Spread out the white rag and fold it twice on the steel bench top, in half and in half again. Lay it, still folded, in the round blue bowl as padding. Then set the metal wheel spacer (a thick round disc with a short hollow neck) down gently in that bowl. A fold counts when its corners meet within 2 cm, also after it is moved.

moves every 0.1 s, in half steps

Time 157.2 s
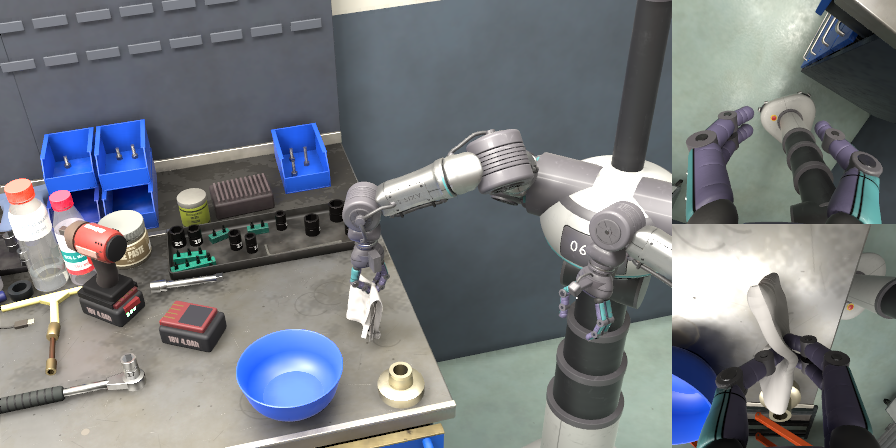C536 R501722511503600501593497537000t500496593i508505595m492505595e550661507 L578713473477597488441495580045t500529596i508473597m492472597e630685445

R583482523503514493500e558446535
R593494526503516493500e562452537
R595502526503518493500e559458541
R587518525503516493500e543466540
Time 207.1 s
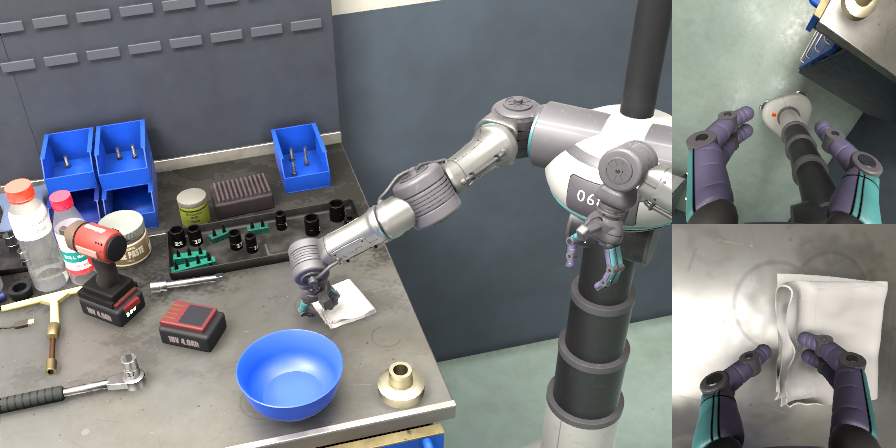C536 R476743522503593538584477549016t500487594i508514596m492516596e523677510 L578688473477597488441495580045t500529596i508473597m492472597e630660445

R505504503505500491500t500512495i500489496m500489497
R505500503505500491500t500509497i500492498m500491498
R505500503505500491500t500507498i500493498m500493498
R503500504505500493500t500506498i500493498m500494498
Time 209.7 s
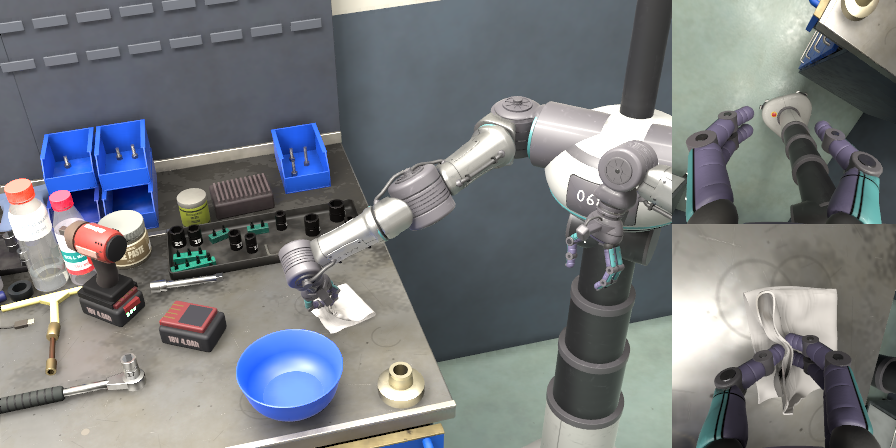C536 R478739521516588545580462546000t500495593i508506596m492507596e521678512 L578688473477597488441495580045t500529596i508473597m492472597e630660445

R496524490
R495522495498500500500t500511495i500489495m500491496
R495514497495500505500t500508496i500491496m500493497
R497504496494500511500t500507497i500492497m500494498
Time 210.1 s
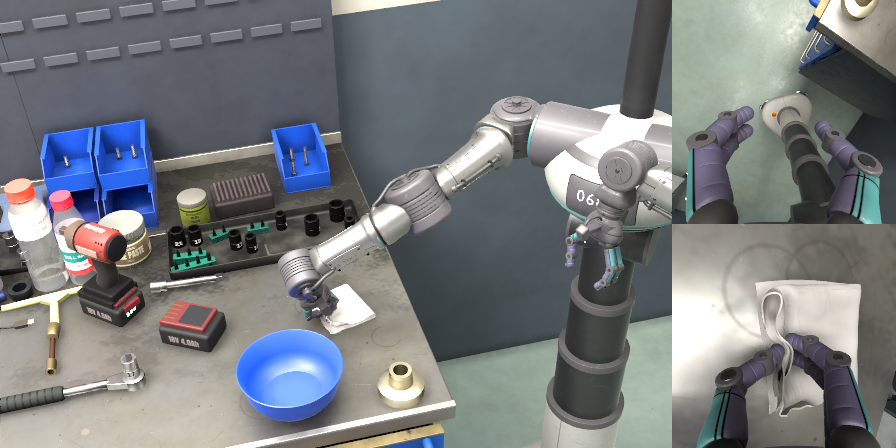C536 R477743520514589543581465547000t500495594i508506596m492507596e520682514 L577688473477597488441495580045t500529596i508473597m492472597e630660445

R497498496494500513500t500504498i500495498m500496498
R498498498494500511500t500498501i500500499m500500499
R496498499494500511500t500491502i500507501m500506501
R496498499492500513500t500494502i500504501m500503501e506478489
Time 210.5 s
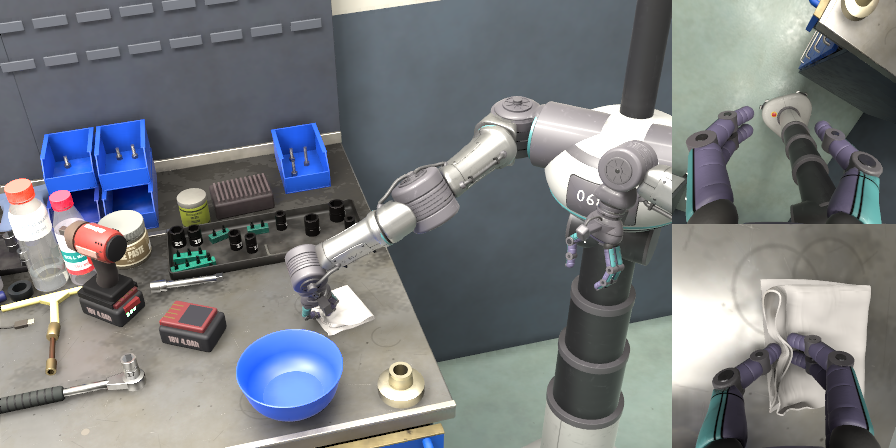C536 R476743519505592539584475548007t500491595i508509596m492509596e523679511 L578688473477597488441495580045t500529596i508473597m492472597e630660445

R496498499492500513500t500492501i500507501m500506501
R498500498494500511500t500497500i500502500m500502500
R498500498494500511500t500495500i500505500m500505500
R496498499494500511500t500497500i500501500m500502500
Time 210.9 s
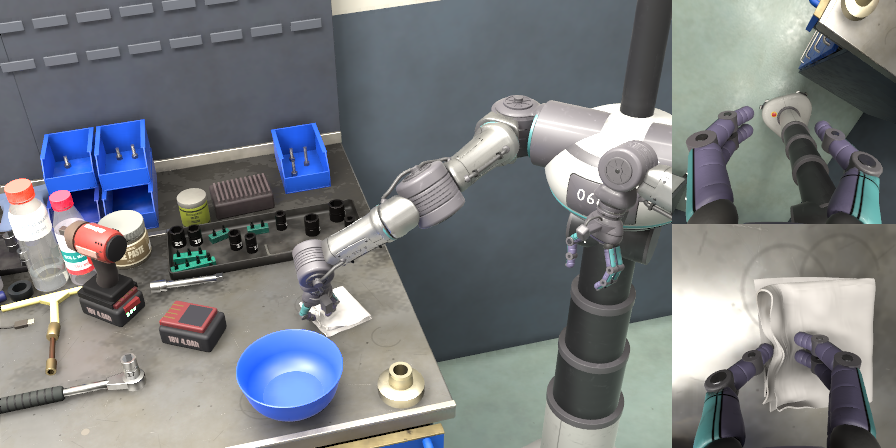C536 R475743519498594535585484549015t500486596i508513597m492513596e524675509 L578688473477597488441495580045t500529596i508473597m492472597e630660445

R495498497492500513500t500495500i500504500m500505500
R496496499494500511500t500493500i500507500m500507500
R496482499497500507500t500493500i500508500m500508500
R496468499496502503500t500499500i500502500m500501500
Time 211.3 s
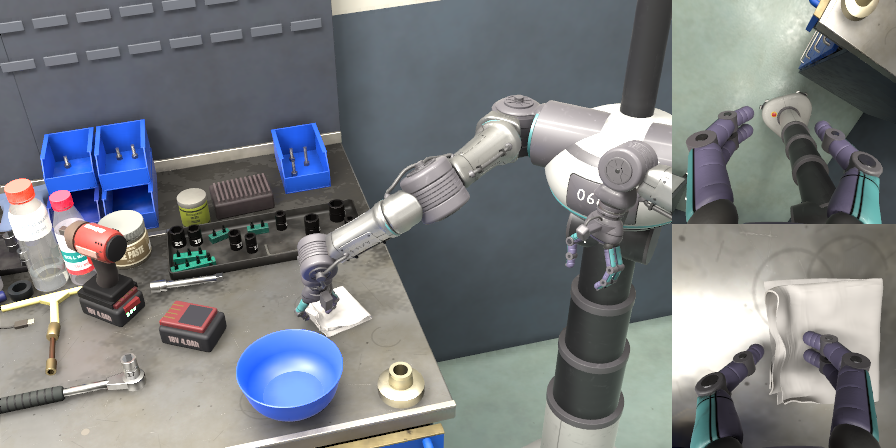C536 R474740518491595530586493550030t500479596i508520597m492520597e526672507 L578688473477597488441495580045t500529596i508473597m492472597e630660445

R507462507492504501500t500498500i500502500m500502500
R519464517488506502500t500495500i500505500m500505500
R530468526484508502500t500493500i500507500m500507500
R537474529484510502500m500506500
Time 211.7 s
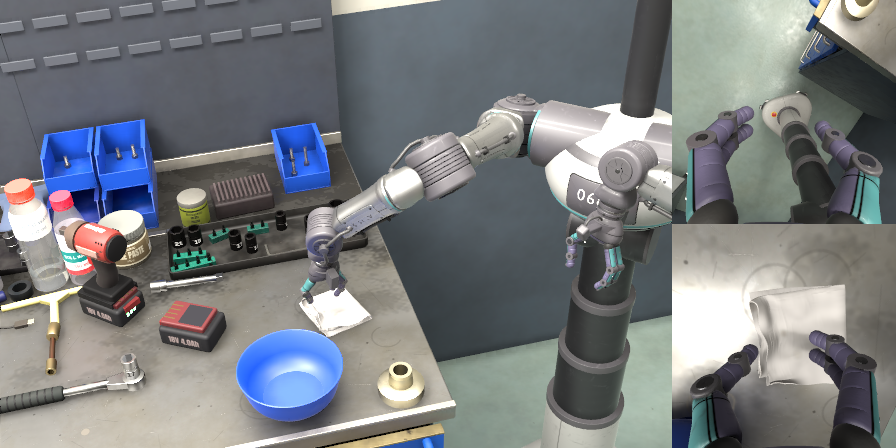C536 R479733522490597521589499546040t500474596i508525597m492525597e528661507 L578688473477597488441495580045t500529596i508473597m492472597e630660445

R525486518490508502500
R509496507
hold
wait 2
Rt500496501i500504501m500504501
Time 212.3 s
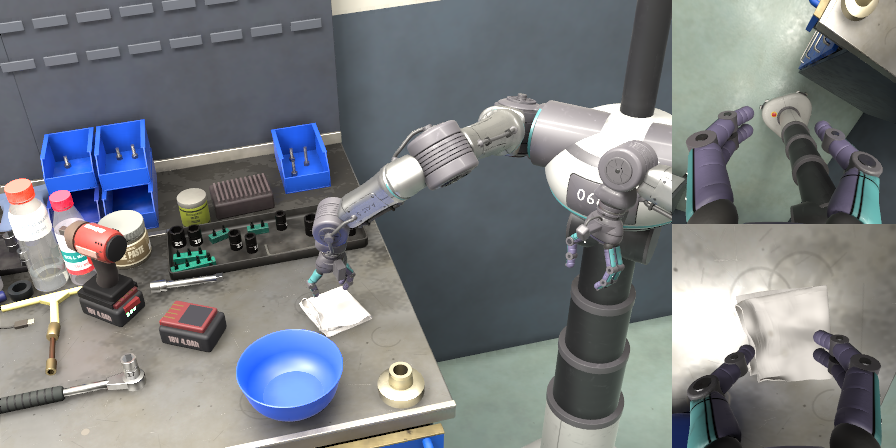C536 R481732523490598519590500543043t500472596i508527597m492527597e529657507 L578688473477597488441495580045t500529596i508473597m492472597e630660445

Rt500489502i500511501m500511502
Rt500485501i500517500m500516501
Rt500484500i500517499m500517499
Rt500488498i500513498m500513498
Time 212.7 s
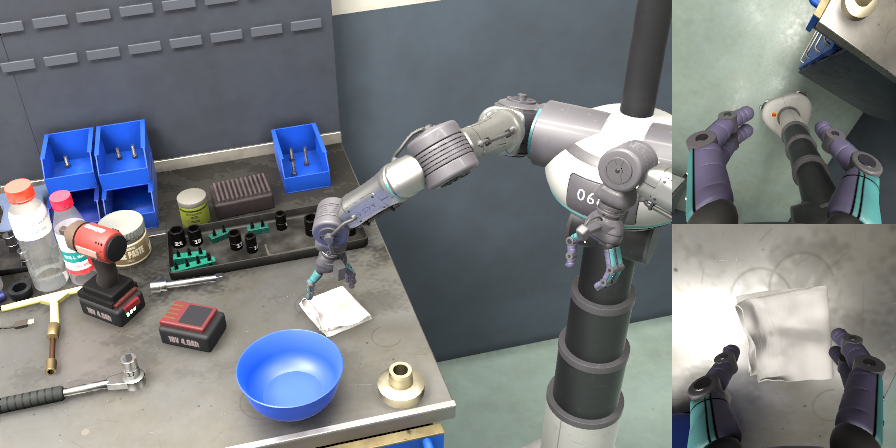C536 R481732523491598519590500543068t500460598i508540598m492539598e529657507 L578688473477597488441495580045t500529596i508473597m492472597e630660445

Ri500507499
hold
Rt500498500m500501500
R500498500500498498500t500502500i500498500m500498500
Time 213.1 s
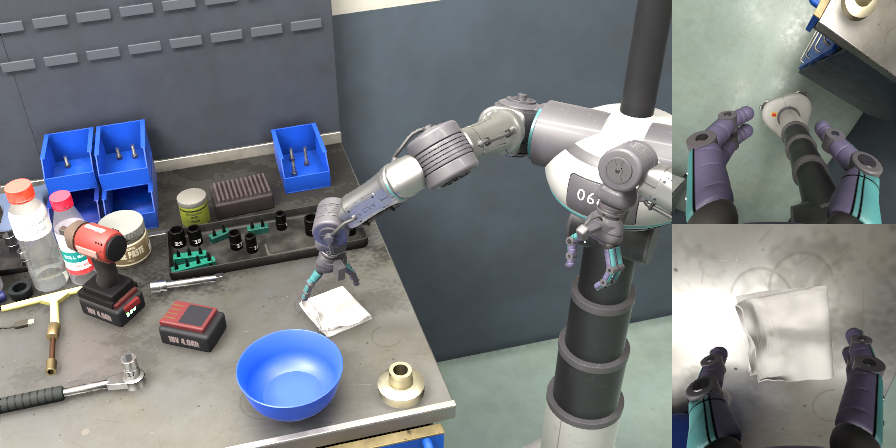C536 R481732523491598519590500543083t500451596i508550597m492549597e529657507 L578688473477597488441495580045t500529596i508473597m492472597e630660445

R499502494499486496500t500508500i500494500m500494500
R500506488501474496500t500511496i500491499m500491499
R500508486501468494500t500511493i500490495m500490495
R498508486501468494500t500509492i500490492m500490492
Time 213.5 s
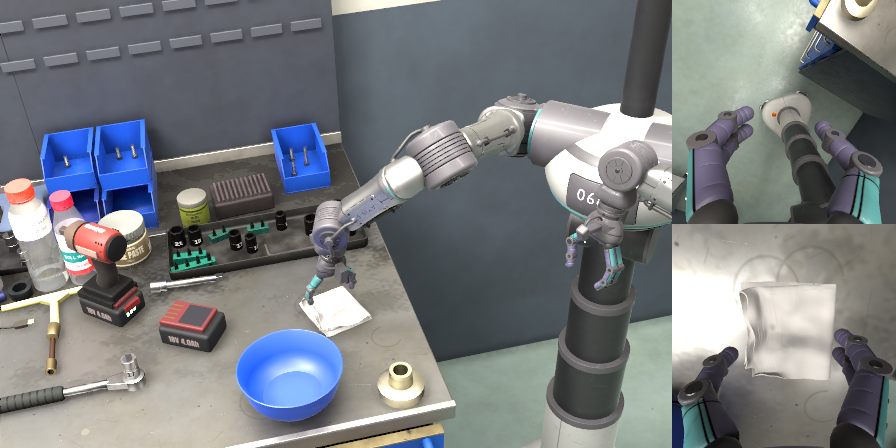C536 R481733521491598518582497557067t500462593i508539596m492539596e528657508 L578688473477597488441495580045t500529596i508473597m492472597e630660445

R498508488501470494500t500508491i500490490m500489490
R498506486501468494500t500509494i500490492m500490492
R500506486501468494500t500509496i500490495m500490495
R500508486501468494500t500508499i500490498m500490498
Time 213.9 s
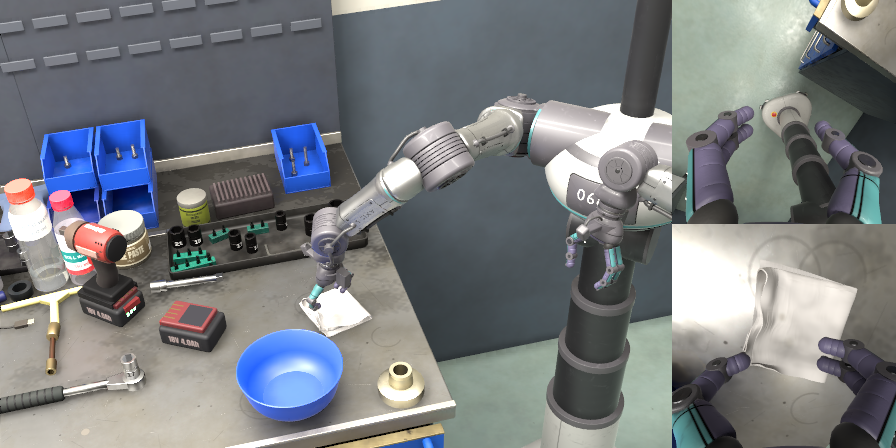C536 R480735518492598517566493575042t500473585i508526586m492526586e527658508 L578688473477597488441495580045t500529596i508473597m492472597e630660445

R500508488501470494500t500509499i500490499m500490499
R498508486499470494500t500508500i500495500m500495500
R498506486501468494500t500502499i500500499m500500499
R498506486501468494500t500502499i500499499m500499499
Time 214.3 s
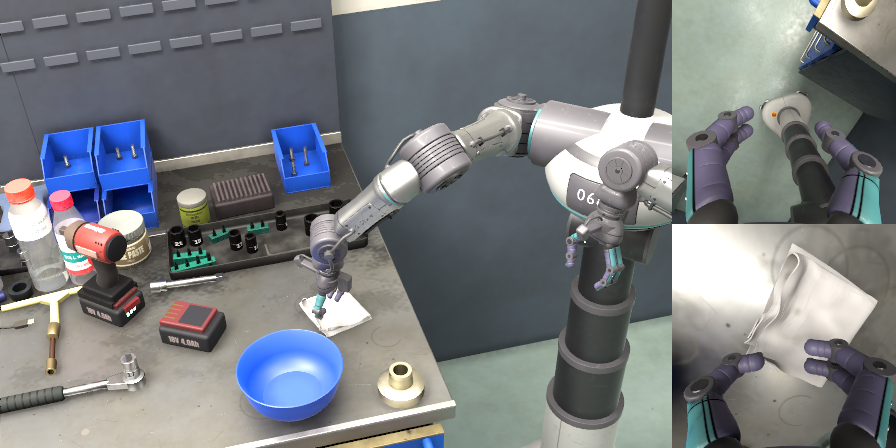C536 R480737515493599515546490588026t500481584i508519585m492519585e526659509 L578688473477597488441495580045t500529596i508473597m492472597e630660445

R500508486501470494500t500497500i500498500m500498500e487502510
R498508486501470494500t500501500i500497500e491504507
R498506486501468494500i500499500m500499500e496510501
R500506486501468494500t500506498i500496498m500496498e501516494
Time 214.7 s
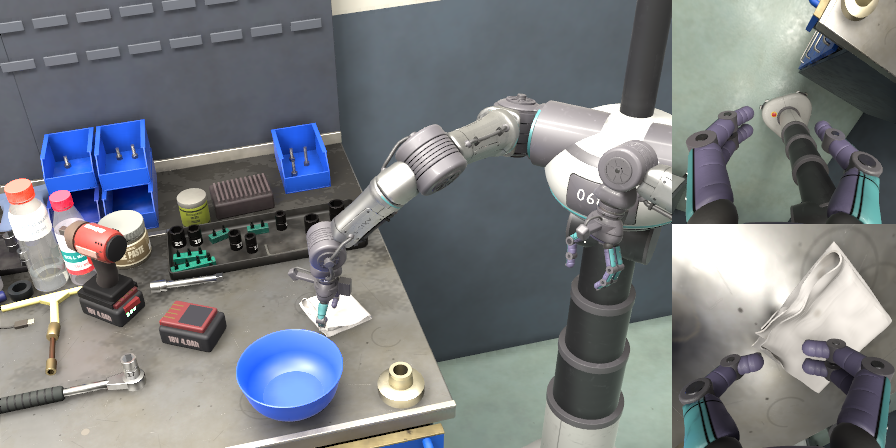C536 R479738512494599515524487596025t500481584i508517585m492517585e525660510 L578688473477597488441495580045t500529596i508473597m492472597e630660445

R500508486501468494500t500502500i500499500m500499500
R498508486499470494500t500502499i500497499m500497499
R498508488499470492500t500499501i500501501m500501501
R498508488501468492500e498518498
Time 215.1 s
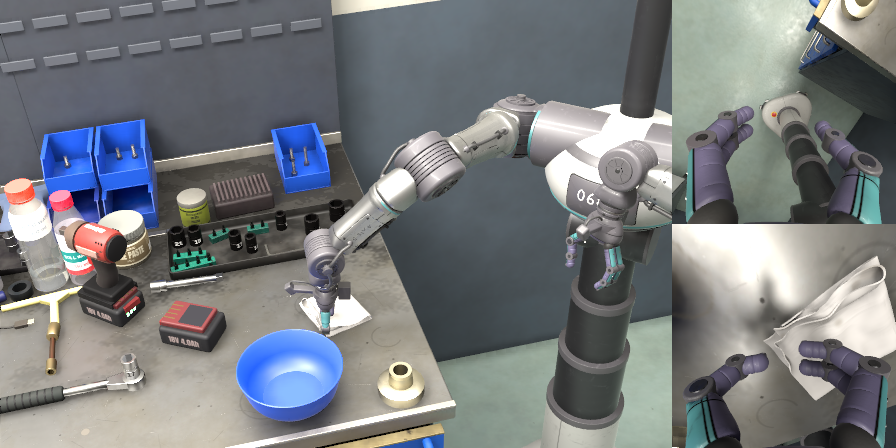C536 R479740509496599513500487599020t500484583i508515584m492515584e524663510 L578688473477597488441495580045t500529596i508473597m492472597e630660445

R500506486501468494500e503518493
R500506486501472496500e499516496
R499504492500482498500e500506500
R500502498500494498500e498502502
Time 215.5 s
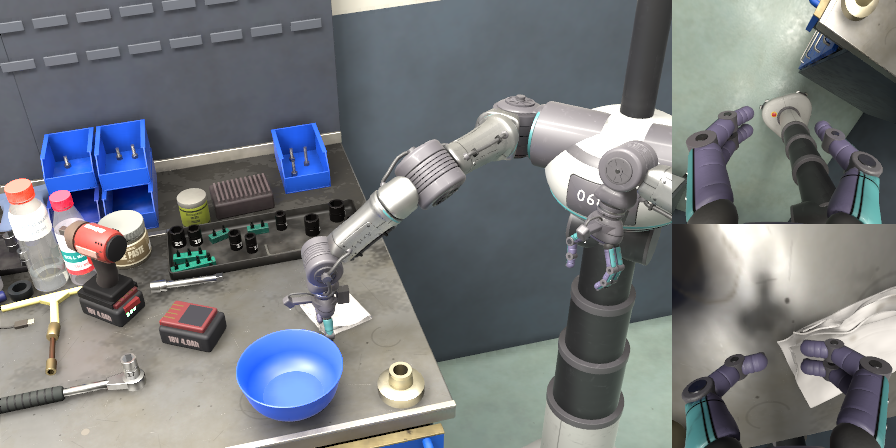C536 R479742506497599513480486597022t500483584i508516585m492516585e524666509 L578688473477597488441495580045t500529596i508473597m492472597e630660445

hold
hold
R502508502
R505520503
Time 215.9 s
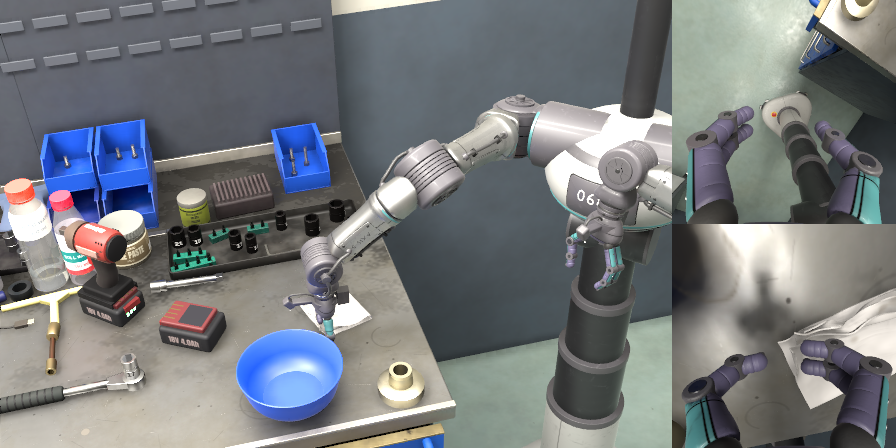C536 R479742507497599513480486597022t500483584i508516585m492516585e524667509 L578688473477597488441495580045t500529596i508473597m492472597e630660445

R507526503
R505522503502500502500t500502500i500498500m500498500
R503514506
R501504506504500501500t500505499i500497499m500497499
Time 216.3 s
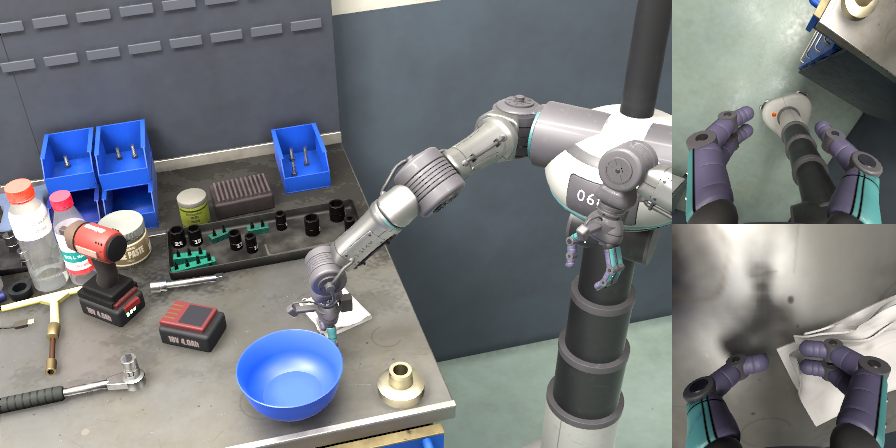C536 R480747507497599514480485597020t500484583i508515585m492515585e524669509 L578688473477597488441495580045t500529596i508473597m492472597e630660445

R499502506t500507498i500495498m500495498
R499504506504500501500i500495498m500495498
R499502506506500501500t500507497i500494498m500494498
R499502508506500501500t500506497i500494498m500494498
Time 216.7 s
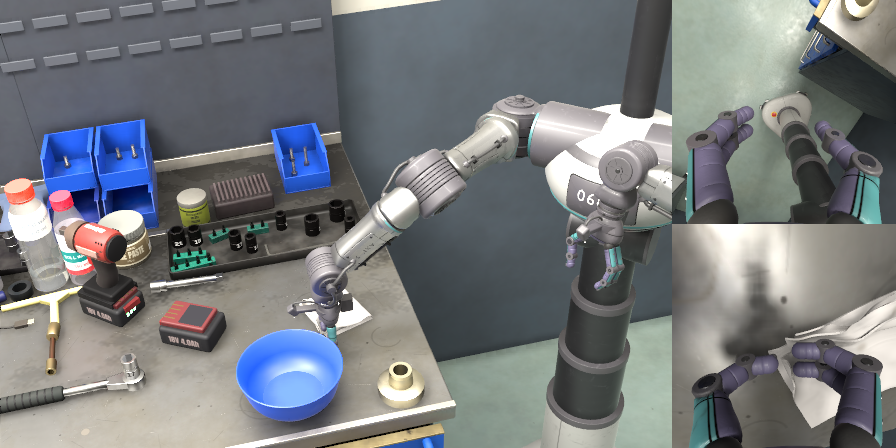C536 R480747508496598518480482596007t500492581i508510582m492510582e525670508 L578688473477597488441495580045t500529596i508473597m492472597e630660445

R499502506506500501500t500505498m500495498
R499500506t500504499i500496499m500495499
R499500506504500499500t500504500i500496500
R499500504504500501500i500496500m500496500
